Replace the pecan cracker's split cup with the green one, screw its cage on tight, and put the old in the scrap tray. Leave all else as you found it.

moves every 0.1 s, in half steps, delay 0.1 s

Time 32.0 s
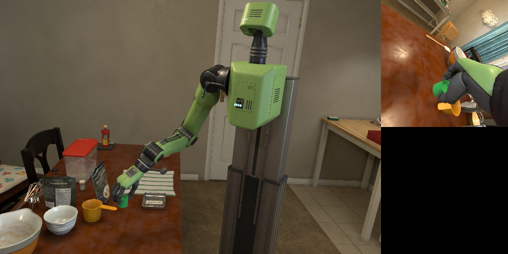C516 R453655516473596513439493421033t515523624i521570625m504571625r488566622e508609596

B440498539
B437497541
B436497542
B434497542
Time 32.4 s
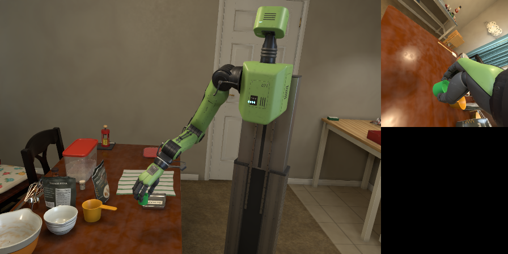C516 R470655523472596509448493415033t515523624i521570625m504571625r488566622e517609610

B432497543
B430497544
B429497545
R502498501 B428497547
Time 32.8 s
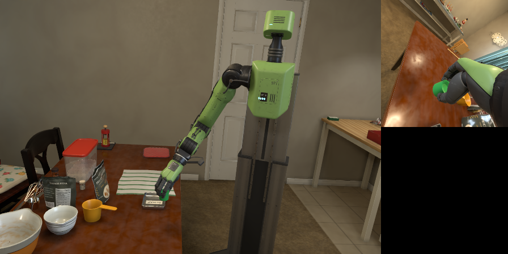C516 R494655537471596505462493408033t515523624i521570625m504571625r488566622e525609628

B427497548
B426496548
B426496548
B425496547
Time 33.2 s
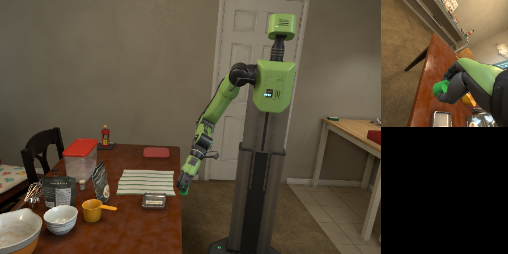C516 R512654551471596501475493403033t515523624i521570625m504571625r488566622e531609648

B426497547
B426496547
B426496548
B426496547
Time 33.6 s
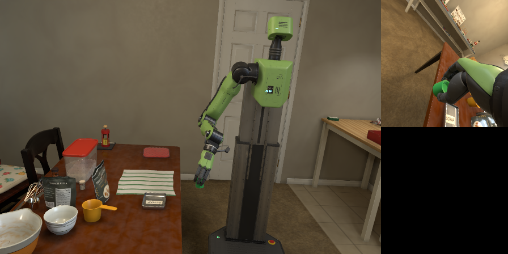C516 R529654569471596497490493401033t515523624i521570625m504571625r488566622e534609668

B427496546
B428497545
B429497544
B431497546
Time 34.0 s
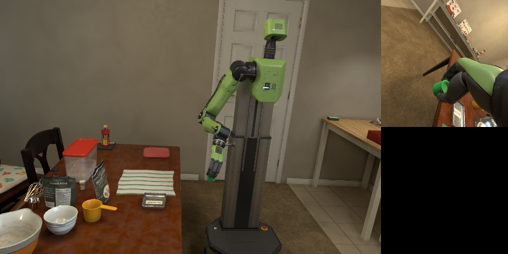C516 R545654593472596492506493400033t515523624i521570625m504571625r488566622e534609689

B432496545
B434497543
B436497539
B438497539
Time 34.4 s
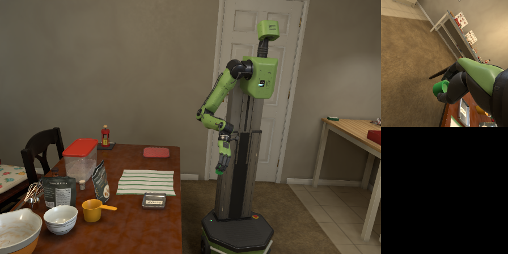C516 R554654611473596488518493402033t515523624i521570625m504571625r488566622e531609707

B440497538
B442497536
B444498534
B447498531
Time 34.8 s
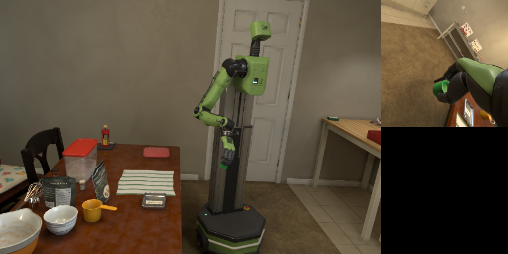C516 R561654630475596485530493405033t515523624i521570625m504571625r488566622e527609722

B451498529
B454498527
B457499525
B459499523
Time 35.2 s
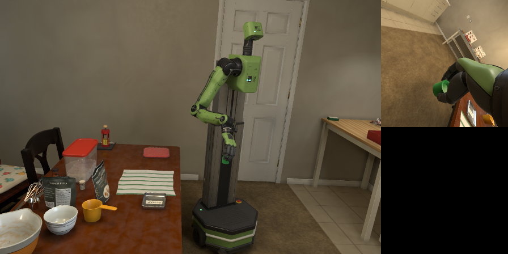C516 R565654647476596483540493408033t515523624i521570625m504571625r488566622e522609735

B463499521
R500500500 B467499519
B470500516
R500502497500500500500 B473500514
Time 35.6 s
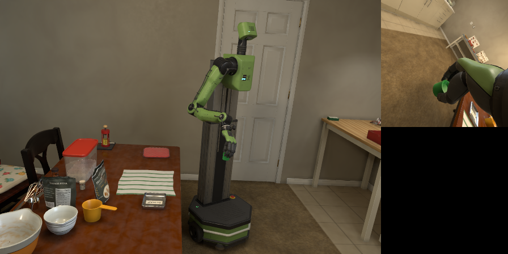C516 R566654659477596481545493411033t515523624i521570625m504571625r488566622e517609743

B477500513
B481500511
R500500500 B485500509
B489500508
